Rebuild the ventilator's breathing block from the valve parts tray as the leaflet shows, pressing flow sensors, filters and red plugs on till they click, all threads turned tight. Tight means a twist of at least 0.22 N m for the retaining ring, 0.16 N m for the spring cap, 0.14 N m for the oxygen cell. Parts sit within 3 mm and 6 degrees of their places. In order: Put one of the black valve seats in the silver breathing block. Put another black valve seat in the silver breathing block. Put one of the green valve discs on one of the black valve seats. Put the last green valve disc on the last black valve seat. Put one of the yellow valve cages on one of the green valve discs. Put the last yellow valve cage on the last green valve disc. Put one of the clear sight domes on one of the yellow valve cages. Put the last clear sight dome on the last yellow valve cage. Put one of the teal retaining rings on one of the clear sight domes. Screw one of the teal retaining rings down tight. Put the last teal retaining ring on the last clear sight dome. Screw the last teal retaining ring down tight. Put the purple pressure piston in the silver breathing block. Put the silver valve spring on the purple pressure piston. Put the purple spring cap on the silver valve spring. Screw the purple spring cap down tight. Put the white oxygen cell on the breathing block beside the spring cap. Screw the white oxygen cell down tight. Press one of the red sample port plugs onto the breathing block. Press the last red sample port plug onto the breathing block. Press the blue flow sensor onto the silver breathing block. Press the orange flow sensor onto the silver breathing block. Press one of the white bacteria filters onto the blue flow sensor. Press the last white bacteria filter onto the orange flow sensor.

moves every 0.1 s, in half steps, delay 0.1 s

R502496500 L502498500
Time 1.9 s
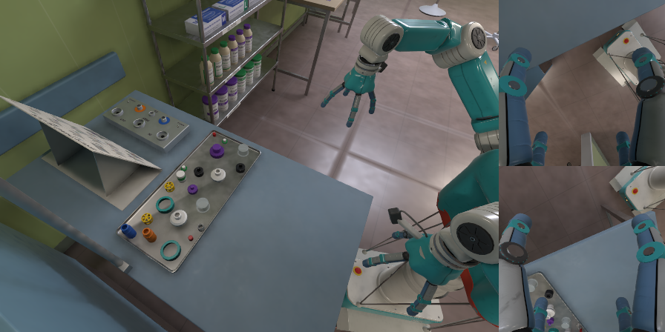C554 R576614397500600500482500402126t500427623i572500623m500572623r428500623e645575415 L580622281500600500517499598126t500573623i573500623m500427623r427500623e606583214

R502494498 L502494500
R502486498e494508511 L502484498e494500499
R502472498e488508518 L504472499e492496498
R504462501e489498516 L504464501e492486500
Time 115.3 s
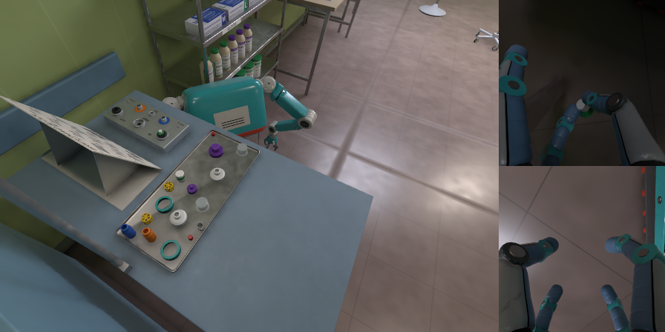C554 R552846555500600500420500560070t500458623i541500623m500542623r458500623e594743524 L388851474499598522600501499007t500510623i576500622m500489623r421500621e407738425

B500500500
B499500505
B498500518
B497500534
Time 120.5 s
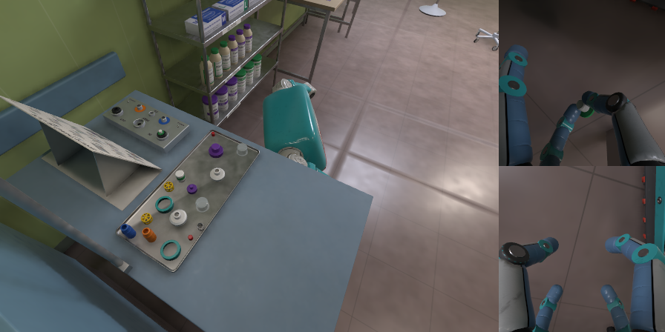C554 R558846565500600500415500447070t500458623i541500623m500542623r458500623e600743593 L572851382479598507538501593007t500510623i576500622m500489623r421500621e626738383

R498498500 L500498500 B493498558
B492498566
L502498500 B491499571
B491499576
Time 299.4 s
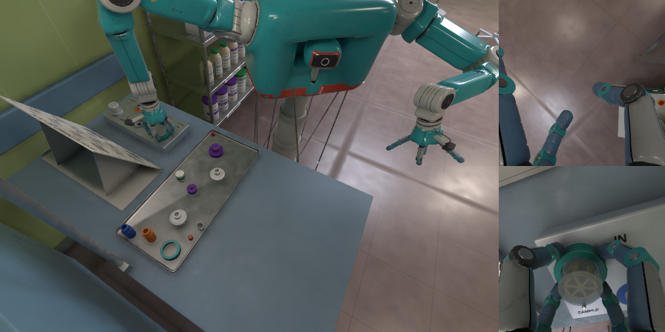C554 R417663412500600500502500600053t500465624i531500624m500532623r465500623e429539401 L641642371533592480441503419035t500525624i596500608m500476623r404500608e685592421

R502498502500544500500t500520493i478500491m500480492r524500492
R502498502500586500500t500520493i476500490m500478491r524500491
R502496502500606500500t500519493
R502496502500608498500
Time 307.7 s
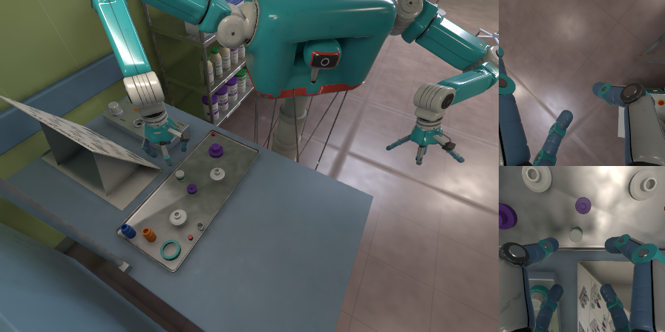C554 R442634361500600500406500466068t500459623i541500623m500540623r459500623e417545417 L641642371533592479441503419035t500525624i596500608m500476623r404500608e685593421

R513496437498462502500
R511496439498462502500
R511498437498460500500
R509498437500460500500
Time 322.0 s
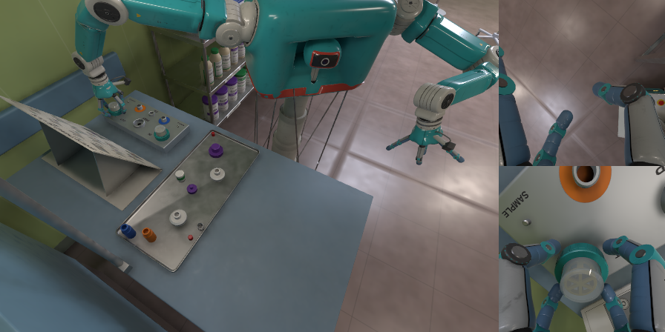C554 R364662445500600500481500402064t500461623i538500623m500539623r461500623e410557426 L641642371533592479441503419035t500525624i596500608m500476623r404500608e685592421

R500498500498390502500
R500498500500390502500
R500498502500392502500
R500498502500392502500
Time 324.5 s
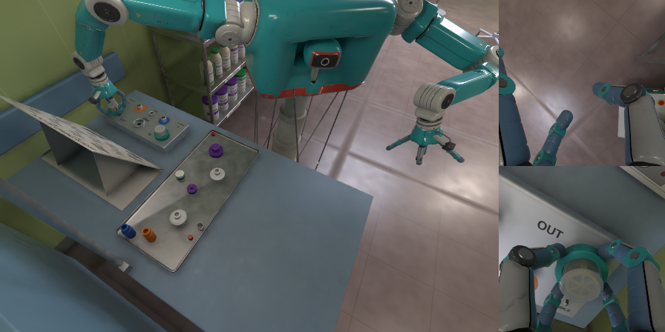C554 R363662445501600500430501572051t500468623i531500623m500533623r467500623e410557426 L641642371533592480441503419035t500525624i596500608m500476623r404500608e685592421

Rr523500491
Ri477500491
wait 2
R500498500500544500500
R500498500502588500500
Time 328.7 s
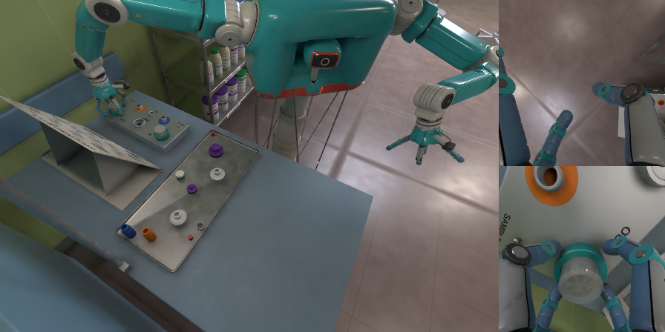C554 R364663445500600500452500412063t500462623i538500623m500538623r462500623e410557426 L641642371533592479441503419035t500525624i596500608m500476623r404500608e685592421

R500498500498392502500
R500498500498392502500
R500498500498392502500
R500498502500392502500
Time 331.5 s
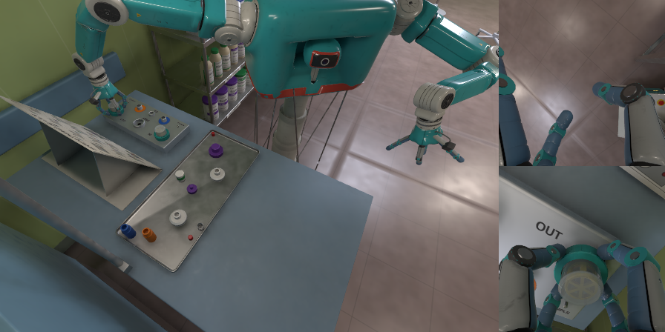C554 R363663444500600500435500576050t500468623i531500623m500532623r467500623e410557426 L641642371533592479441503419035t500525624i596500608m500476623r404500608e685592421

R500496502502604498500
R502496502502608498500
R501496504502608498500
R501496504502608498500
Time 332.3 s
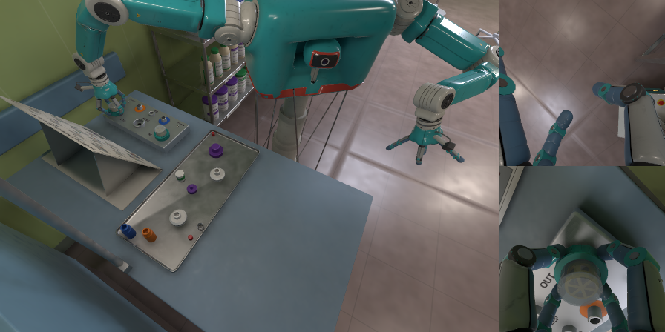C554 R363663445500600500576500566050t500468623i530500622m500532623r467500623e410557427 L641642371533592479441503419035t500525624i596500608m500476623r404500608e685592421

R502496502502608498500
R502496500502608498500
R502496500502610498500
R502496500500610498500
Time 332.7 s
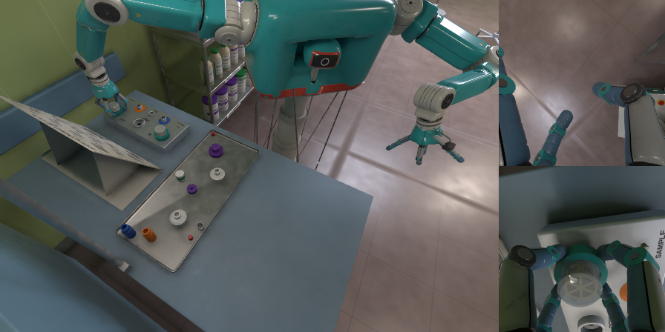C554 R364663445499600500600501491050t500468623i530500622m500532623r467500623e410557426 L641642371533592480441503419035t500525624i596500608m500476623r404500608e685592421

R502496500500608498500
R502496500501606496500
R502496500501608496500
R502496500500608498500
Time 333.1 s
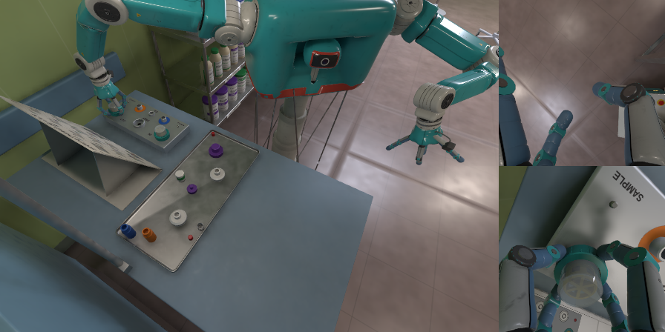C554 R364663445500600500563500422050t500469622i530500622m500532623r467500623e410557426 L641642371533592479441503419035t500525624i596500608m500476623r404500608e685592421

R502496500502610498500
R500496500500608498500
R500496500500608498500i479500492m499477491r524500491
R500496500500608498500m499477491
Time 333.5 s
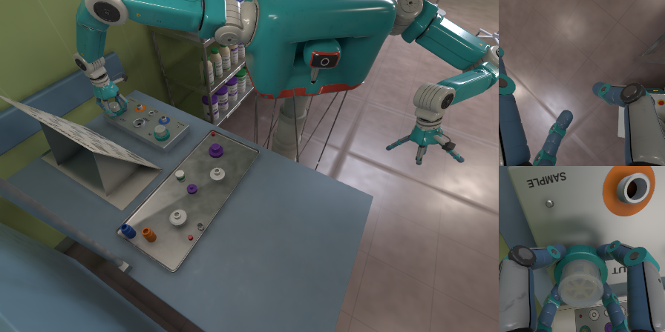C554 R364663445500600500487500401050t500469622i530500623m500532623r467500623e410557426 L641642371533592480441503419035t500525624i596500608m500476623r404500608e685592421

R500496500500608498500m499477491
R500496500500610498500m499477492
R500496500500608498500m498477492
R500496500500608498500t500512496i484500494m499483494r518500494
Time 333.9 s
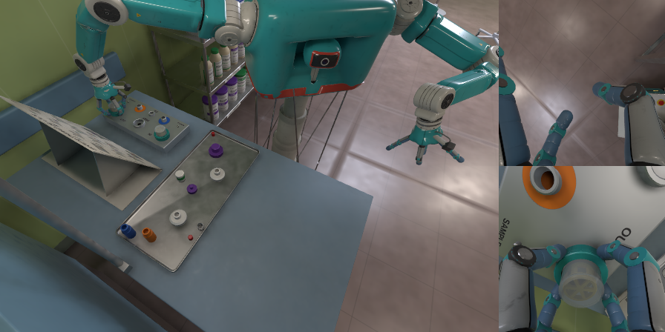C554 R364663444500600501419500441050t500469622i530500623m500532623r467500623e410557426 L641642371533592480441503419035t500525624i596500608m500476623r404500608e685592421

R500496502500608498500t500504499i494500499m500494499r506500499
R500496502500602500500t500499500i501500500m500501500r499500500
R500496502500566500500t500498500i502500500m500502500r498500500
R500498502500520500500t500500499i500500499m500500499r500500499
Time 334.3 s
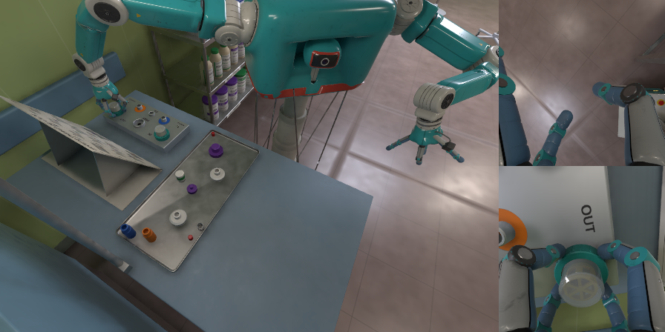C554 R364663444500600500401500512053t500467623i532500623m500534623r465500623e410557426 L641642371533592480441503419035t500525624i596500608m500476623r404500608e685592421

R500498502500462500500t500499500i500500499m500500499r499500500
R500498500498416500500t500496500i503500500m500504500r496500500
R502498500498394502500i504500500r497500500
R502498502498392502500m500503500r498500500
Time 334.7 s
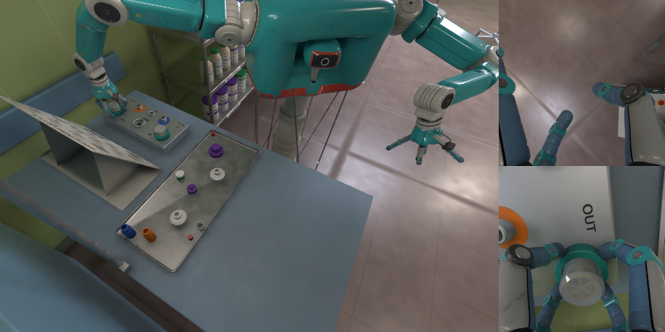C554 R364663445500600500403500476058t500464623i534500623m500536623r463500623e410557426 L641642371533592479441503419035t500525624i596500608m500476623r404500608e685592421

R500496502498392502500i503500500m500502500
R500498502498392502500r499500500
R500498500498392502500t500499500i502500500
R500498500500392500500
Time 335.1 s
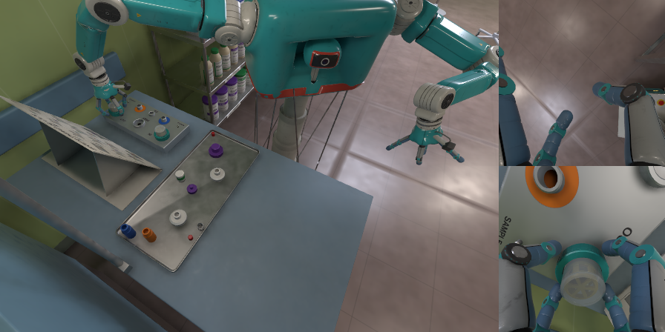C554 R364663445500600499451500413062t500462623i537500623m500538623r462500623e410557426 L641642371533592479441503419035t500525624i596500608m500476623r404500608e685592421

R500498500500392502500
R500498500498392502500t500499501
R500498500498392502500
R500498502498390502500
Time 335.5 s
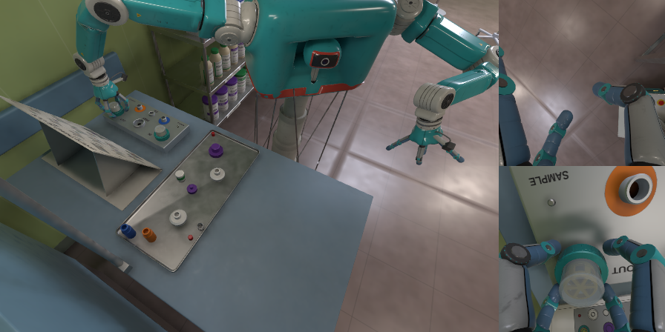C554 R364663445500600500528500404063t500461623i538500623m500538623r462500623e410557426 L641642371533592479441503419035t500525624i596500608m500476623r404500608e685592421

R500498502500392502500r500500501
R500498502500392502500
R500498500498392500500
R500498500498392500500
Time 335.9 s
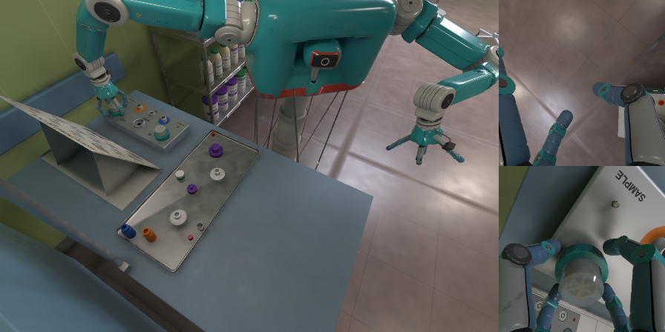C554 R364663445500600500589500454064t500461623i538500623m500538623r461500623e410557427 L641642371533592479441503419035t500525624i596500608m500476623r404500608e685592421

R500498500498390502500
R500498500498392502500
R500498502498392502500
R500498502500392502500
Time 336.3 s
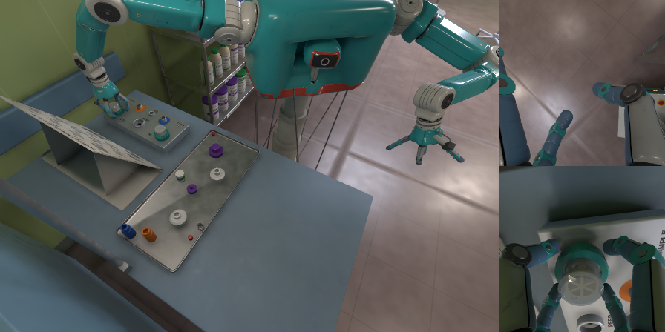C554 R364663445501600500594499533064t500461623i538500623m500538623r462500623e410557427 L641642371533592479441503419035t500525624i596500608m500476623r404500608e685592421

R500498502498392502500
R500498500498392502500
R502498500498392502500
R500498500498392502500
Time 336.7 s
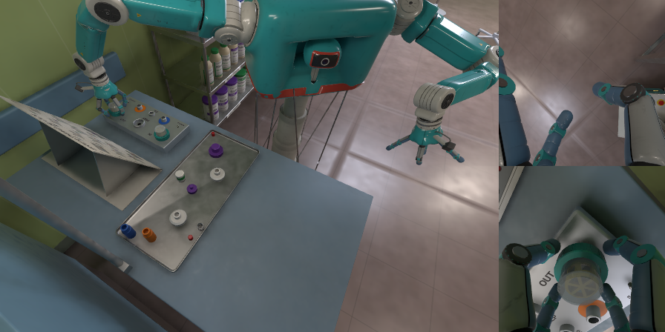C554 R364663445500600500541500591064t500461623i538500623m500538623r462500623e410557427 L641642371533592479441503419035t500525624i596500608m500476623r404500608e685592421

R500498502498392502500
R500498502500392502500t500505500i496500501m500496501r505500500
R500498500500392502500t500506500
R500498500498400500500i495500500m500495500r506500499
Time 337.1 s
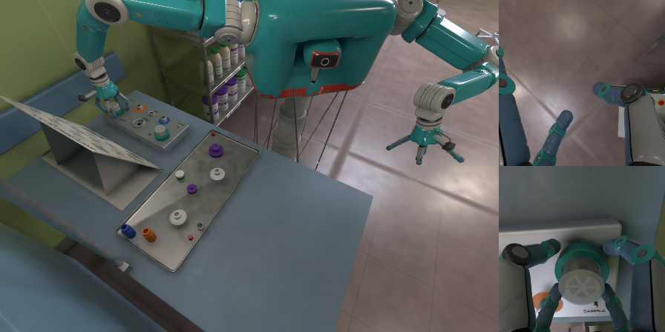C554 R364663445500600500463500593060t500463624i537500623m500537623r463500624e410557427 L641642371533592479441503419035t500525624i596500608m500476623r404500608e685592421

R500498500498436500500t500506500i495500500m500495500r506500500
Rt500506500i494500500m500494500r505500500
R500498502500496500500t500501500i498500500m500499500r501500500
R500498502t500507497i491500497m500490497r509500497
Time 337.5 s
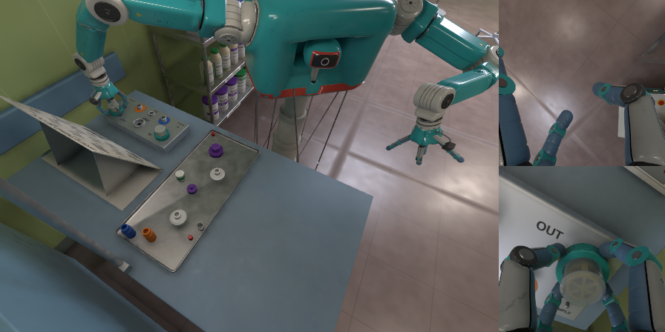C554 R364663445500600500431500572052t500468624i533500624m500533624r468500624e410557427 L641642371533592479441503419035t500525624i596500608m500476623r404500608e685592421

R500498502500508500500t500513495i482500493m500481493r518500493
R500498502500546500500t500518493i476500490m500475490r524500490
R500496502502586500500
R500496502502606498500m500477491r523500491
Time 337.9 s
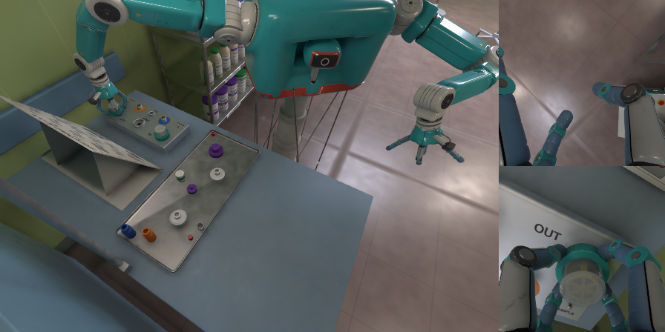C554 R364663445500600500449501586049t500469623i532500623m500532623r469500623e410557427 L641642371533592480441503419035t500525624i596500608m500476623r404500608e685592421

R500496502502610498500
R500496502502612498500i477500492
R502496502502610498500
R502496502502610498500
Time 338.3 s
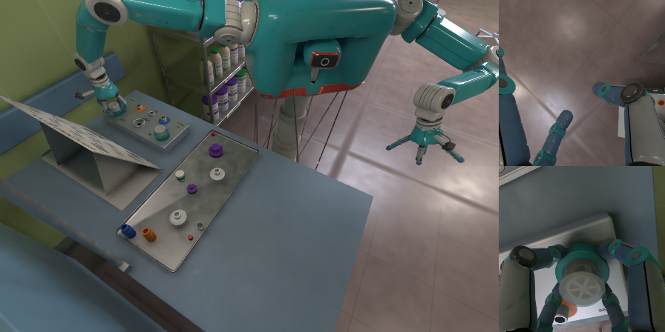C554 R364663445500600500528500596049t500469623i532500623m500532623r469500623e410557427 L641642371533592480441503419035t500525624i596500608m500476623r404500608e685592421

R502496502502610498500
R502496502502610498500
R502496502502610498500
R502496502502610498500
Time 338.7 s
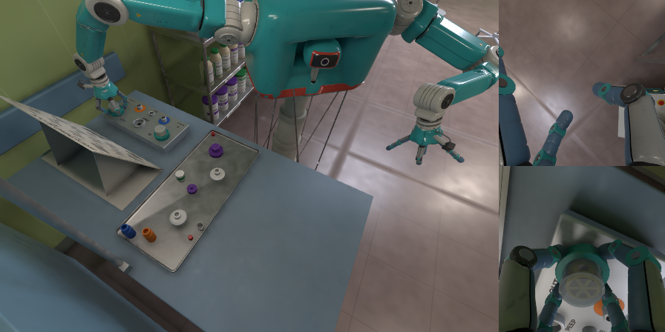C554 R364663445500600500589500545049t500469623i532500623m500532623r469500623e410557427 L641642371533592480441503419035t500525624i596500608m500476623r404500608e685592421

R502496502500610498500
R502496502500610498500
R502496502500610498500
R502496502501610496500
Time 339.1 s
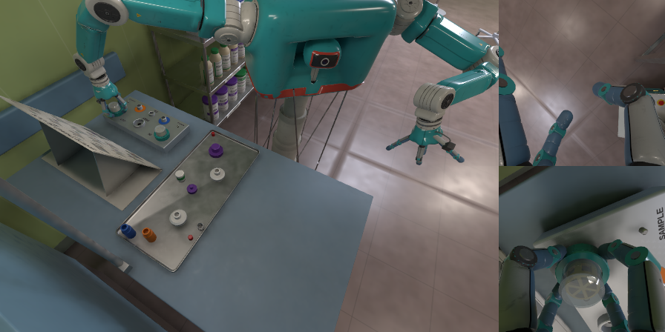C554 R363663445500600500594500466049t500469623i532500623m500532623r469500623e410557427 L641642371533592480441503419035t500525624i596500608m500476623r404500608e685592421

R502496500501610496500
R502496500502610498500
R502496500502610498500
R502496500500610498500
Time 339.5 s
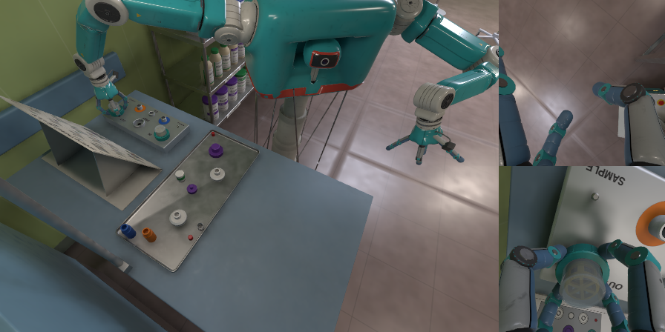C554 R363663445499600501539501408049t500469623i532500623m500532623r469500623e410557426 L641642371533592479441503419035t500525624i596500608m500476623r404500608e685592421

R502496500500610498500
R502496500500610498500
R502496500500606498500
R502496500498582498500
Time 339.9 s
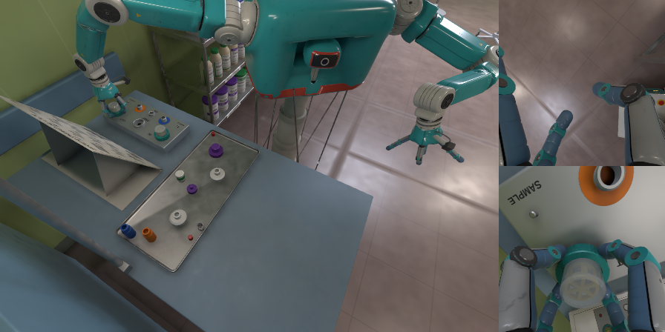C554 R364664445500600501460501408049t500469623i532500623m500532623r469500623e410557427 L641642371533592479441503419035t500525624i596500608m500476623r404500608e685592421

R502496500498554500500
R502496500500540500500
R502496500500538500500
R502496500500538500500
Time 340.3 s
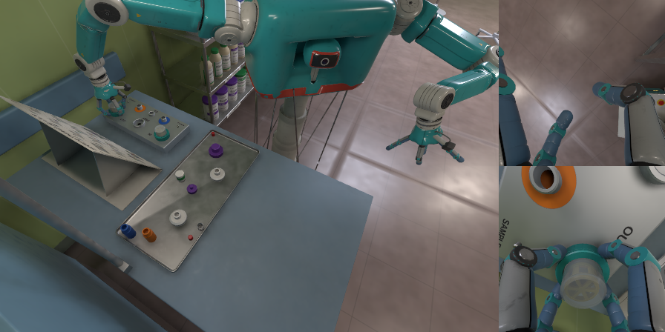C554 R364664445500600500427500432049t500469623i532500623m500532623r469500622e410557427 L641642371533592479441503419035t500525624i596500608m500476623r404500608e685592421

R502496500500538498500
R500496500500538498500
R502496500500536500500
R502496500498528500500
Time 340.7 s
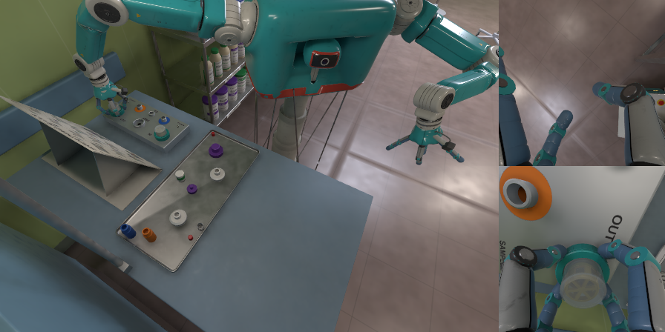C554 R364664445500600501411501455049t500469623i532500623m500532623r469500622e410557427 L641642371533592479441503419035t500525624i596500608m500476623r404500608e685592421

R500498500500498500500
hold
hold
hold
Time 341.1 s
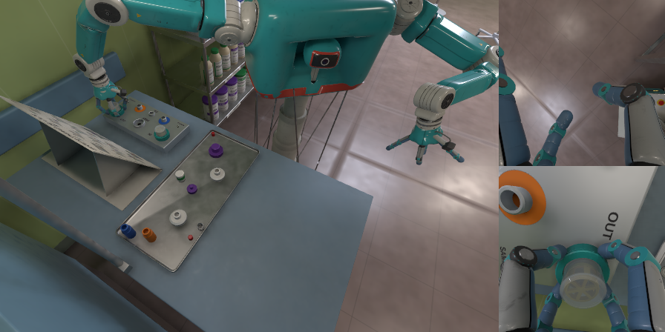C554 R364664445500600501410501456049t500469623i532500623m500532623r469500622e410558427 L641642371533592479441503419035t500525624i596500608m500476623r404500608e685592421

hold
R500496500t500514496i480501493m499480493r520501493
Rt500506499i491500498m500491498r509500498
Rt500499500i501500500m500501500r499500500
Rt500498500i502500500m500502500r498500500
Rt500497500i503500500m500503500r497500500
Rt500497500i504500500m500503500r497500500
Rt500494500i505500500m500505500r494500500
hold
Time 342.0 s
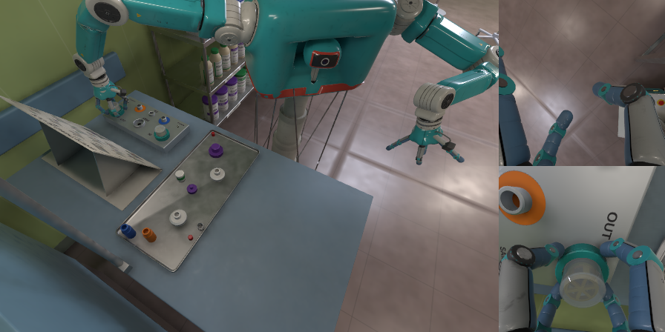C554 R364663445500600501410500456057t500465623i536500623m500536623r465500623e410557427 L641642371533592479441503419035t500525624i596500608m500476623r404500608e685592421

Ri503500500
hold
R502482502
R502454502500498500500
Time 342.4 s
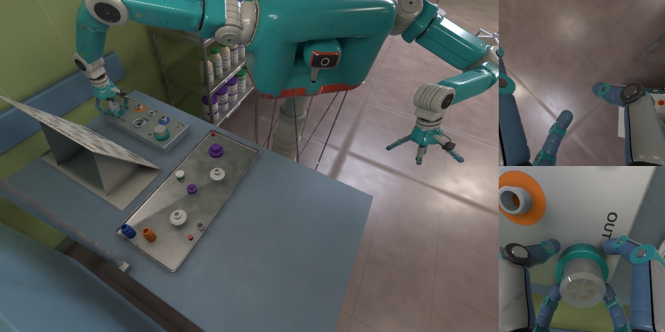C554 R364663445500600500410500456065t500461623i539500623m500539623r461500623e410556426 L641642371533592479441503419035t500525624i596500608m500476623r404500608e685592421

R518432500500494500500t500509500i491500500m500492500r508500500
R546426493500488500500t500512500i488500500m500488500r512500500
R573440491500482500500t500512500i488500500m500488500r512500500
R594464489500480500500t500512500i488500500m500488500r512500500
